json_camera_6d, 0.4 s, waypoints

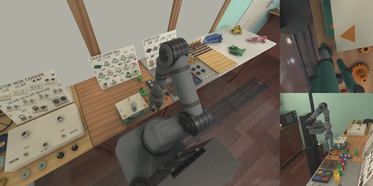R 113 120 873, 0 57 82, -90 -36 25, 48. Base. Head -31 55. Camera 837, 0 -57 -82
{"arm": {"position": [0.113, 0.120, 0.873], "rotation": [-0.443, 0.738, -0.510, -0.897, -0.364, 0.251], "gripper": 0.048}, "base": [0.000, 0.000, 0.000], "head": [-0.543, 0.966]}

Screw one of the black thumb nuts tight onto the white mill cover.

{"arm": {"position": [0.113, 0.137, 0.900], "rotation": [-0.495, 0.715, -0.495, -0.869, -0.406, 0.283], "gripper": 0.048}, "base": [0.000, 0.000, 0.000], "head": [-0.528, 0.969]}
